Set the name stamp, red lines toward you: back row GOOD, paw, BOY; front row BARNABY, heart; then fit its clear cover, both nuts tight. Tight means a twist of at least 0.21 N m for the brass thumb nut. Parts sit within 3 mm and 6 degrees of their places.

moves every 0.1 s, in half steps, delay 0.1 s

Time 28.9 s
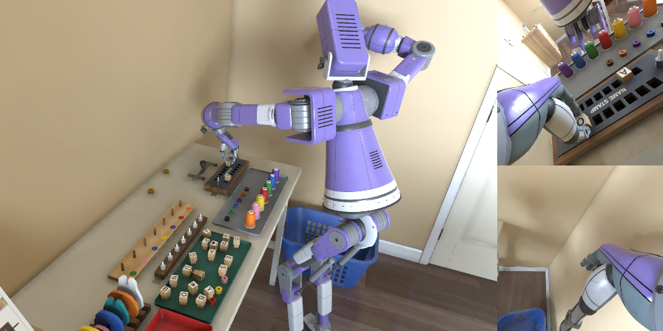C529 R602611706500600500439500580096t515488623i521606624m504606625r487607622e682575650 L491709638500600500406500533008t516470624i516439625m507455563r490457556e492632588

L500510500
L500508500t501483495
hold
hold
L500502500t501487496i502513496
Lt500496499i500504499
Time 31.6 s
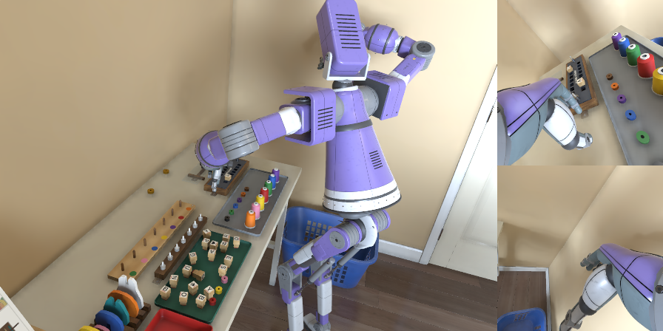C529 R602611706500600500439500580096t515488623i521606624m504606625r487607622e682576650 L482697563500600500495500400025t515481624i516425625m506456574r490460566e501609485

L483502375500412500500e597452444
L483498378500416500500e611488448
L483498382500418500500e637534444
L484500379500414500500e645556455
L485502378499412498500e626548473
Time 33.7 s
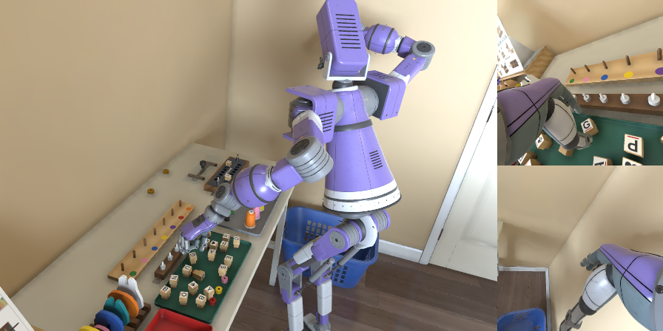C529 R602611706500600500439500580096t515488623i521606624m504606625r487607622e682575650 L472706481500600500593500537025t515481624i516425625m506456574r490460566e548610466

L498532501i500505500e476510503
L498524501t500496500i500506500
L500514500i500506500
Lt500496500i500506500
Lt500496500i500506500
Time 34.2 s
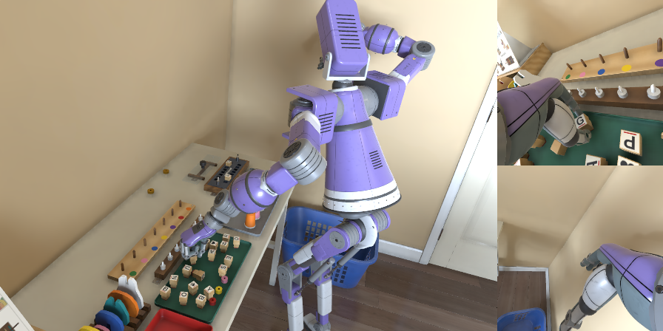C529 R602611706500600500439500580096t515488623i521606624m504606625r487607622e682575650 L471712481500600500593500537014t515474624i515434626m506456574r490460566e544612467

Lt500496500i501506500
Lt500496500i501506500
Lt500497499i501505498
Lt500491497i501510496m500500498r500500498
Lt501484495i502516494m500500497r500500497
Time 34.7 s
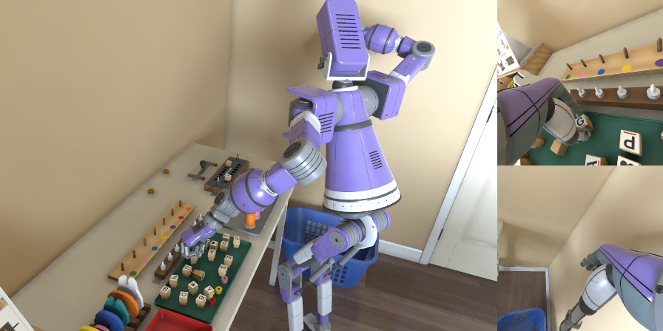C529 R602611706500600500439500580096t515488623i521606624m504606625r487607622e682575650 L471712481500600500593500537009t515472624i516439626m506456574r490460566e544612467

Lt502482495m500500497
Li503515495m500500497r500500497
L500496500m500500497r500500497
L500472500i503516494m500500497e485458502
L499444503m500500497r500499497e475420505
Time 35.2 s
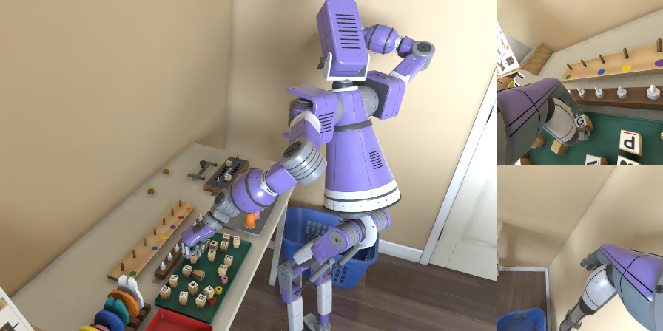C529 R602611706500600500439500580096t515488623i521606624m504606625r487607622e682575650 L472711481500600500593500537008t515471624i517439625m506456569r490460561e544612467

L501414521500504500500e473392514
L503402545500508500500m500500497r500499497e478388522
L507430582500512500500
L508472611500518500500m500500497r500499498
L507496629502520499500
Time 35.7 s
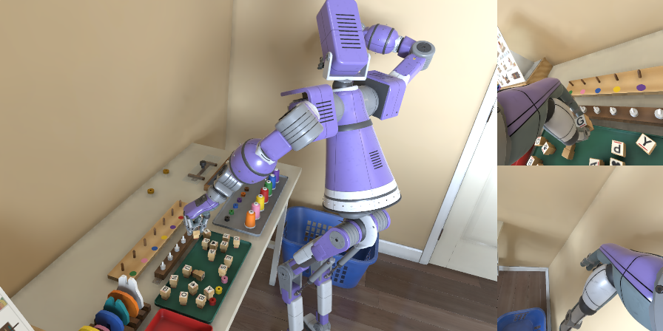C529 R602611706500600500439500580096t515488623i521606624m504606625r487607622e682575650 L472692493500600500595501531008t515471624i517439625m506456565r490458557e539590470

L508500630502522499500
L508500630500522500500t503483495m500499498r500499499
L510500627500520500500
L510500629500520500500
L508500630502522499500
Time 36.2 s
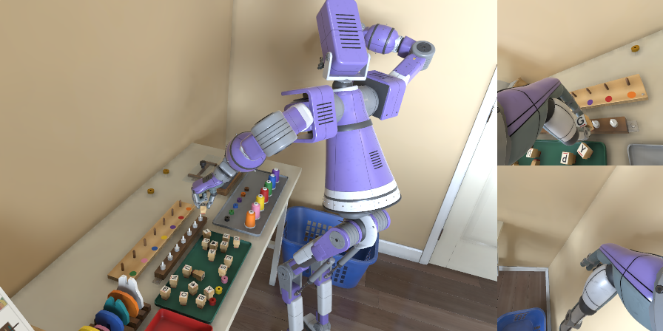C529 R602611706500600500439500580096t515488623i521606624m504606625r487607622e682575650 L475692527500600500599500512008t516471624i517440625m506455562r490457555e524597473

L508502626502522499500
L508500630500522500500
L510500629500522500500
L509500628500520500500
L509500628500520500500
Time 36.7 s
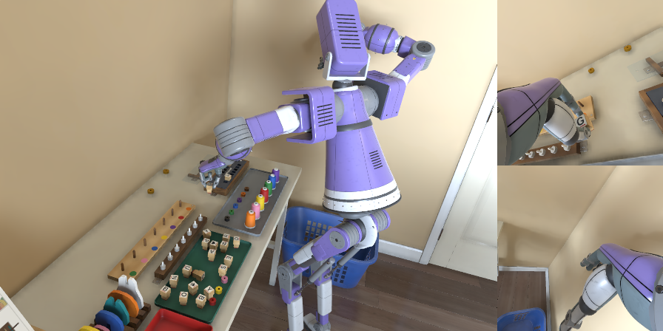C529 R602611706500600500439500580096t515488623i521606624m504606625r487607622e682575650 L476692560500600500600500493008t516471624i517440625m506455562r490457555e498608488

L509500628500522500500
L509500628500522500500
L510500627502520499500e450524616
L510500610502518499500e464512603
L506500587501514502500e477510582
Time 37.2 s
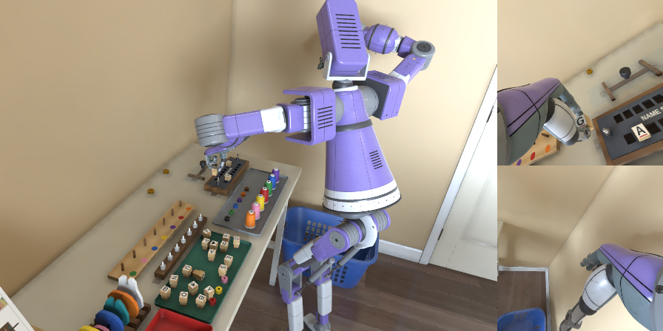C529 R602611706500600500439500580096t515488623i521606624m504606625r487607622e682575650 L479692593500600500597500475008t516471624i517440625m506455562r490457555e480618517

L504508561501510502500
L503516536500506500500
L502528515
L500542504502502499500
L500552500
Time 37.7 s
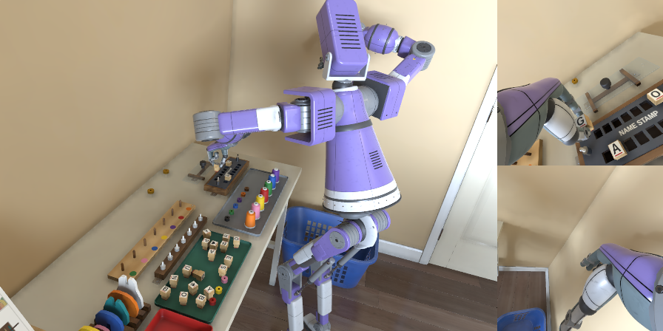C529 R602611706500600500439500580096t515488623i521606624m504606625r487607622e682576650 L479697604500600500595500469008t516471624i517440625m506455562r490457555e476620531

L499548498
L502530499
hold
L500502500t503483495i501515495
hold
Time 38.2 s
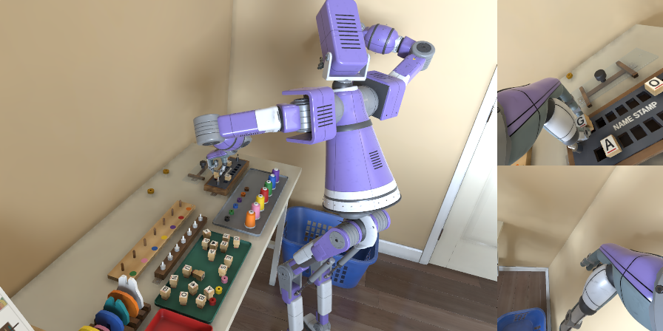C529 R602611706500600500439500580096t515488623i521606624m504606625r487607622e682576650 L480705604500600500595500468008t516471624i517440625m506455562r490457555e477625533

hold
L499502498498496501500
L499506498498492501500
L499508498
L499510498
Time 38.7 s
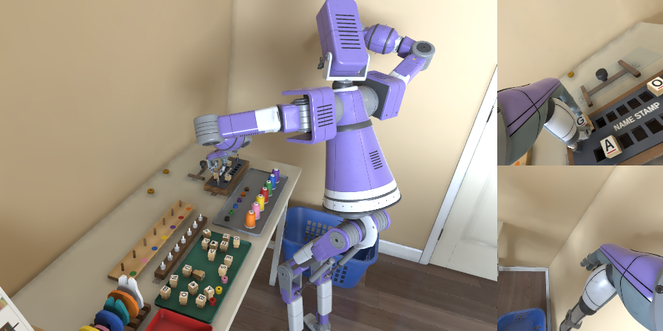C529 R602611706500600500439500580096t515488623i521606624m504606625r487607622e682576650 L479706604500600500596500472008t517470624i515439625m506455562r490457555e477625534

L499510498
L500510500
L500510500
L500510500
L500500500
